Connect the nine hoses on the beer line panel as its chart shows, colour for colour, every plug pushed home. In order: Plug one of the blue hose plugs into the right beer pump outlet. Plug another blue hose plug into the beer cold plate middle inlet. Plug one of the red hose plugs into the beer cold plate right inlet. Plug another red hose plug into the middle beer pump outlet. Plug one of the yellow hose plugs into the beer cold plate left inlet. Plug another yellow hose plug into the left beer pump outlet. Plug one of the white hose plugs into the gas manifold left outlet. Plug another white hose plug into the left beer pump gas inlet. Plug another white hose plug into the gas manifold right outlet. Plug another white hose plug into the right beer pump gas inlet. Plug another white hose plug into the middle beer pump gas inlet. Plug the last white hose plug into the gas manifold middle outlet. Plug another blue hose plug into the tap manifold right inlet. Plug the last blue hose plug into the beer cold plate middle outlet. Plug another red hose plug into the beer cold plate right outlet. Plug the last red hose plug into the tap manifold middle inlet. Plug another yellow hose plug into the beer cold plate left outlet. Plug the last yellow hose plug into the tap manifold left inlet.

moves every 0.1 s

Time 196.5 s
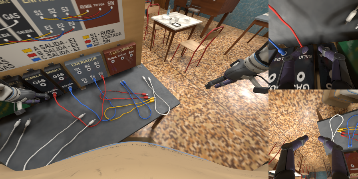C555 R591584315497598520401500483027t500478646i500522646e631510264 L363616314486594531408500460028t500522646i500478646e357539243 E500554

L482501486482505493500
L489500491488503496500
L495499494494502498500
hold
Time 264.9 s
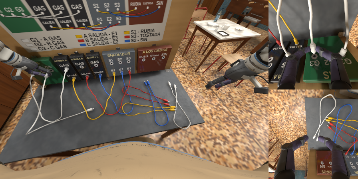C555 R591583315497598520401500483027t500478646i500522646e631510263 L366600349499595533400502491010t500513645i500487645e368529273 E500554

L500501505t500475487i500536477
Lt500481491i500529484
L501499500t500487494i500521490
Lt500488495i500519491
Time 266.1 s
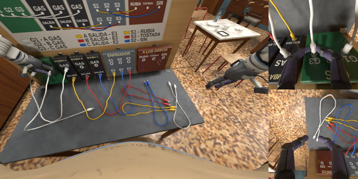C555 R591583315497598520401500483027t500478646i500522646e631510263 L365601355496593535401500488011t500515645i500487645e371530277 E500554

L500499501
Lt500486494i500521490
L500499501t500483492i500525487
Lt500480490i500529484
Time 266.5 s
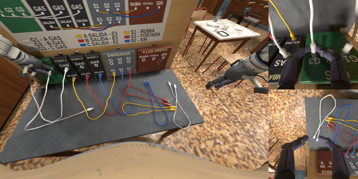C555 R591583315497598520401500483027t500478646i500522646e631510264 L365601356496593535401500489011t500514645i500487645e372530278 E500554

Lt500477488i500532481
L501498500t500475487i500536478
Lt500472484i500539474
hold
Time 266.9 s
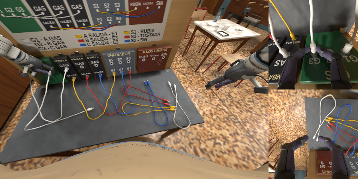C555 R591583315497598520401500483027t500478646i500522646e631510264 L365601356496593535401500488010t500514645i500488645e372530278 E500554

L500498503
L500498505
L500498507
L500498507
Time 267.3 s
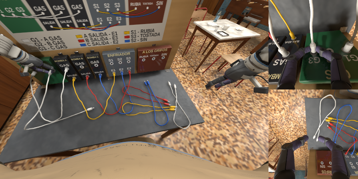C555 R591583315497598520401500483027t500478646i500522646e631510264 L365601357496594535401500488010t500514645i500488645e373530280 E500554

L499498508
L499498510
L499498511
L499498513
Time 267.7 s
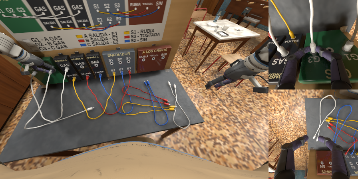C555 R591583316496598520401500483027t500478646i500522646e630510265 L364601360496594535401500488010t500513645i500487645e375530284 E500554

hold
L500498506
L500499505
hold
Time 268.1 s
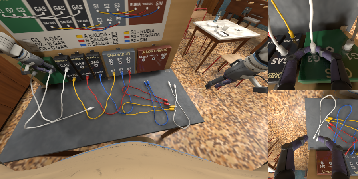C555 R591583316497598520401500483027t500478646i500522646e630510265 L364601360496594534401500488009t500513645i500487645e376530284 E500554

hold
L501499503t500480490i500529484
L501499500t500494498i500509497
L501499500t500501500i500499500
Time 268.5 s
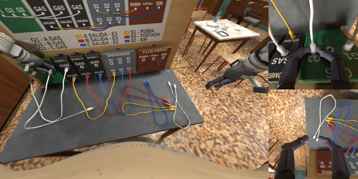C555 R591583316497598520401500483027t500478646i500522646e630510265 L364601359496594535401500488011t500514645i500487645e375530282 E500554

L501498499t500503500i500497500
L502491495t500504500i500495500
L503484488
L503480483e492490488
